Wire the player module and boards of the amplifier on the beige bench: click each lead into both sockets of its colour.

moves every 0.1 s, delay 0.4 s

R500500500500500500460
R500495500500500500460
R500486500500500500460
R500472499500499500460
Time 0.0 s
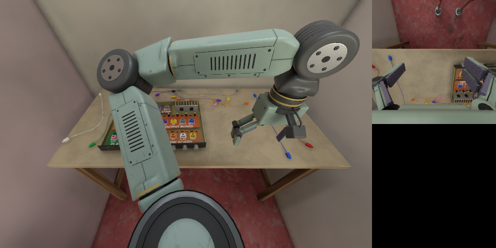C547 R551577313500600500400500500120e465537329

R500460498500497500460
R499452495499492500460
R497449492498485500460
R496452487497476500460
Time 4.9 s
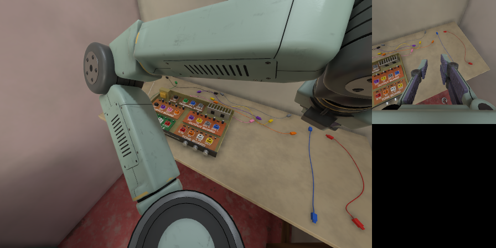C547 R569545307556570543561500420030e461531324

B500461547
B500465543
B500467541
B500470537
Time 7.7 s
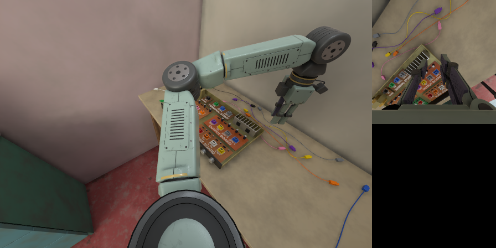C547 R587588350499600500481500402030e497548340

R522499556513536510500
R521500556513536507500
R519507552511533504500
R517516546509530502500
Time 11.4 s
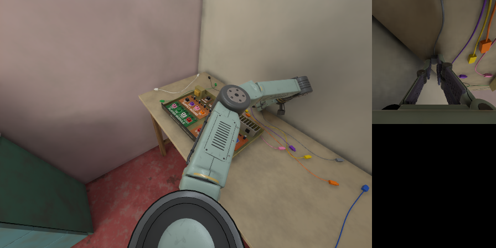C547 R610625406491586551401499485012e533564337

R490450497497487499500
R484454497495480498500
R479462496493475497500
R477478495491472495500
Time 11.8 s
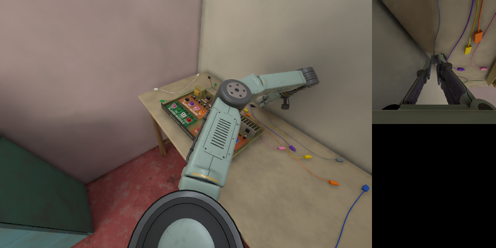C547 R609614405492586550402501482012e532558336

R475490494490470493500
R472498495488470490500
R472500495488470487500
R470500495489469483500
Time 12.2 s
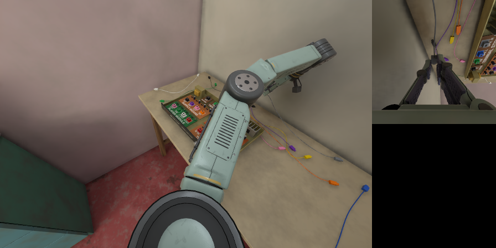C547 R603595404483590540410502457012e537550333

R469500495490469480500
R468500495490470477500
R468501493492470474500
R468502491495470471500e400527506
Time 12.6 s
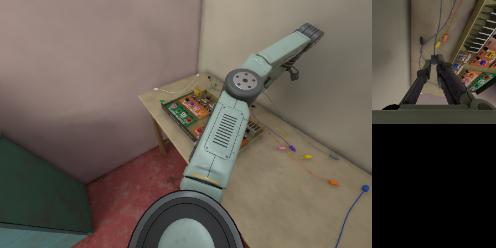C547 R592592401484597517437503422012e534550334

R467502490498469468500
R467503489501470465500
R468504488505470465500
R472506487509473466500
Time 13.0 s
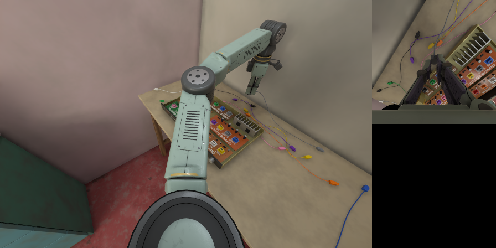C547 R579592399512599503479505402012e503552341

R475510487511475469500e431561454
R481519489511480474500
R488528491509486481500
R494534494506492489500
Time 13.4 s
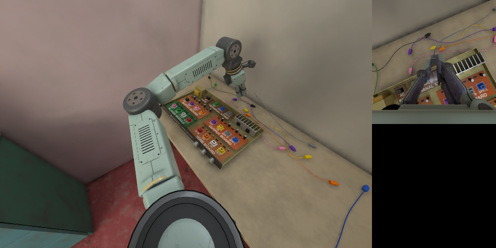C547 R565594395552583520527506404012e461569335

R497533497503496495500
R499528499
R500521500
R500511501
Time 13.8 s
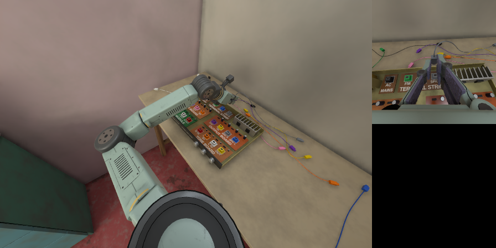C547 R556601390568554549556504417012e439594317

hold
hold
hold
R500503499
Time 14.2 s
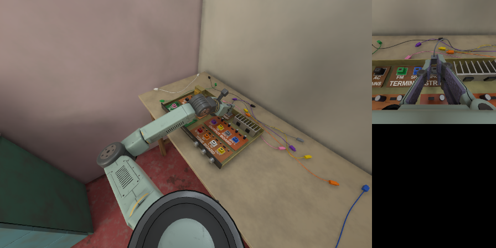C547 R555613389569549553559503420012e438605311

R501506499499500501500
R501508500
R500508500
R500508500
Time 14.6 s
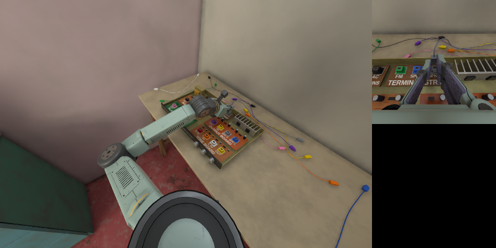C547 R555614390569550553559503420012e438606311

R500507500
R501506500
R501505500
R501507500499500501500
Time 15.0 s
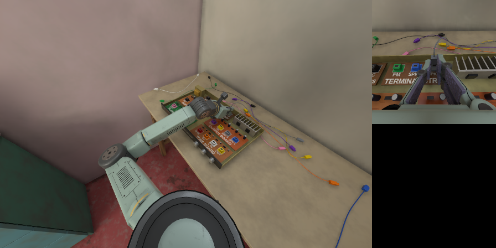C547 R556617389568551552559503420012e439607311

R501509501
R501511501498500502500
R501512501
R501510501
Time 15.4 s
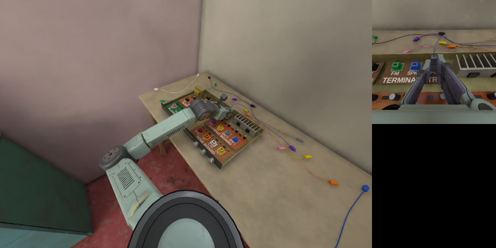C547 R556619389569550553559503420012e439608311

R501508501
hold
hold
R501507501499500501500
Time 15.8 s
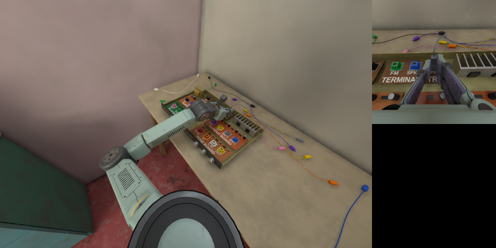C547 R556620390569550553559503420012e439609310

hold
hold
hold
R500503500499500501510
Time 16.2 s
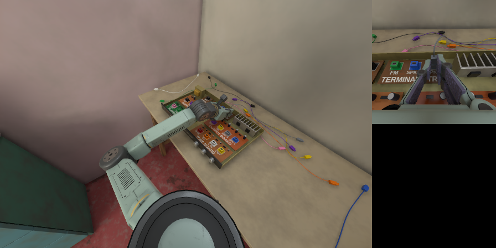C547 R556620390569551552559503419012e439609311

R500500500500500500507
hold
R500500499
R500499500498500501500
R501498501497499502500
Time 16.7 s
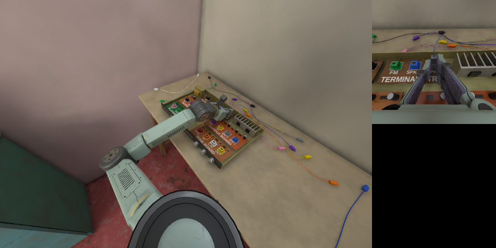C547 R556620389569550552559503419013e439609310

R501497502496499502500
R501497501496499502500
hold
hold
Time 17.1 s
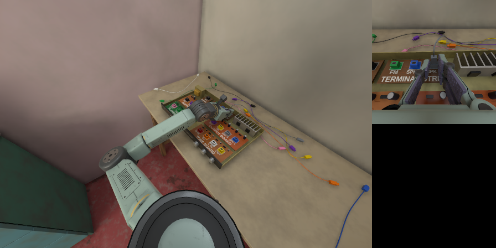C547 R556620389569551552559503419019e439609310

hold
R500500500500500500481
hold
hold
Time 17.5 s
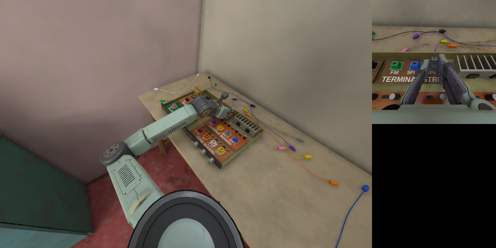C547 R556619390566555550560500420019e440606313

hold
hold
hold
hold
hold
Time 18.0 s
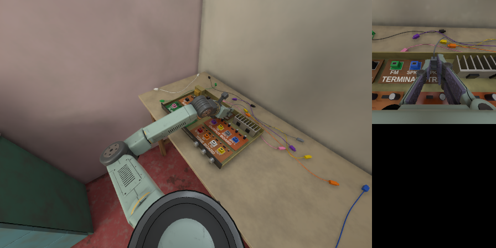C547 R556619390566555550560500420013e440606313

hold
hold
hold
hold
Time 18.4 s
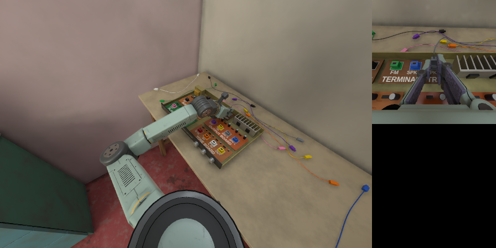C547 R556619390566555550560500420012e440606313

R500501501
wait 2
R499504501500500501500
R499507501499500502500
R500510501
R500512501498499503500
R500514501
R500515501497500504500
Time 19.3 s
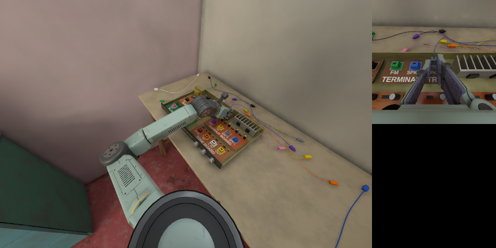C547 R556619390567555550560501420012e440606313

R500517502496500504500
R500518502
hold
R500513502
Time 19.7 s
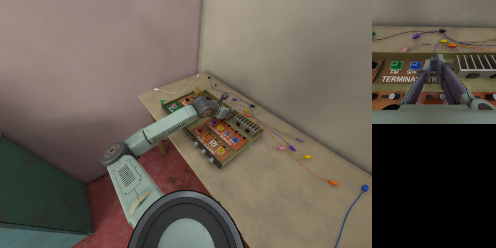C547 R556619390566555551560501420012e440606313

R500507501498499502500
R499500501500499500500
R499499501
hold
R499499501500500500500
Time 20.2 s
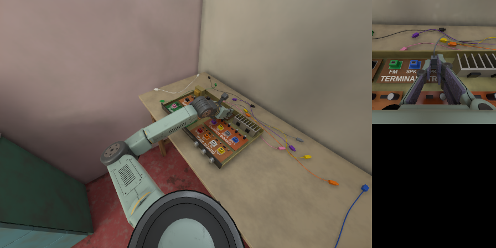C547 R556620390566556550560501420012e440606314

hold
hold
hold
R499500500
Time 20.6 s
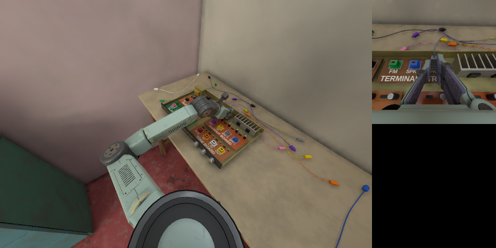C547 R556620390566556550560501420012e440606313

hold
hold
R499501500500500500518
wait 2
R500501500499500501500
R499499498498500503500
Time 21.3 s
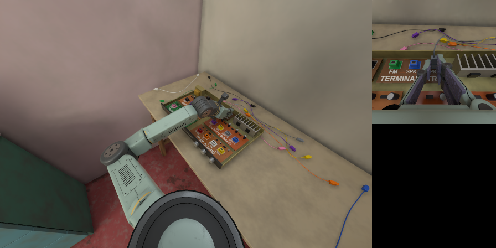C547 R556620390566556550560501420012e440606313

R497495496496500505500
R494487495495500507500
R493480495494500508500
R495472495495500507500
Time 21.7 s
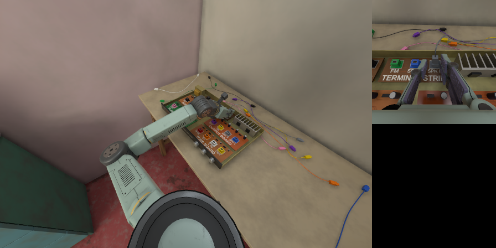C547 R555620390566557550560500420030e440606313

R500464496495498507500
R509459494494494509500
R519461492491490512500e532440532
R531468489486484517500
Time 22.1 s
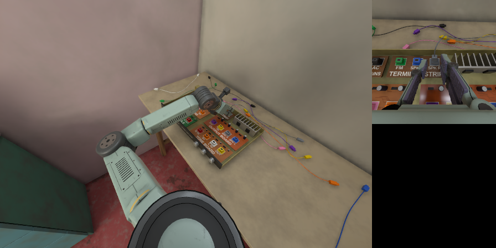C547 R553614388559567545560501420030e440596317

R539478486482478520500
R547487483478473521500
R550494482475470519500
R550497482474469515500
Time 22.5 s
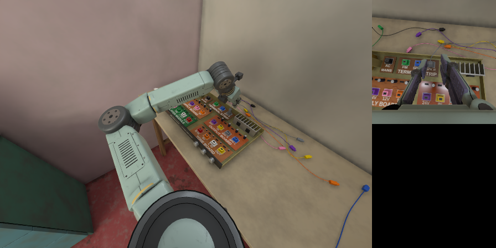C547 R558598385544579543568502427030e447576327

R550500482474469512500e595487501
R548501483476469507500e582493494
R547500483478468503500
R544501483480468499500
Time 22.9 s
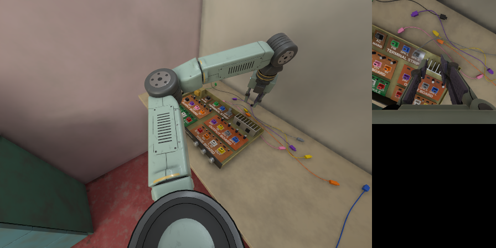C547 R577592378505598521591504458030e484553340

R543502483481469497500
R542502482484469494500
R543502481486468493500
R541502480489469492500
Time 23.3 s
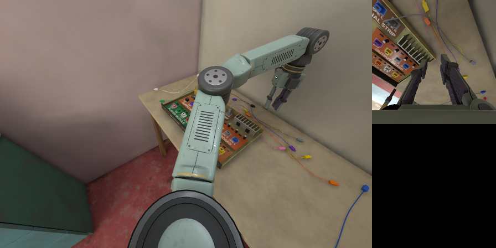C547 R597593370495599485600506501030e520551339

R541504479491469491500
R537513481495472491500
R533522482497475492500
R526533486498480493500
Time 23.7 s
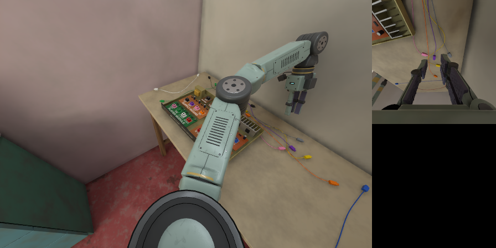C547 R616594362514592464590503544030e533556336

R519539490499485495500
R510542494500491497500
R504539497
R500530500
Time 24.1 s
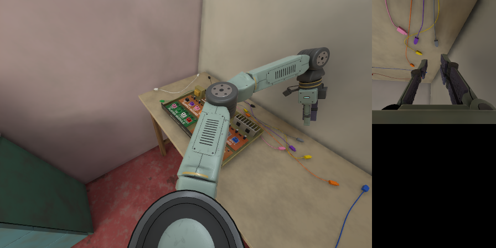C547 R631600354537587467566499575030e527562339

R500521501
R499510501
hold
hold
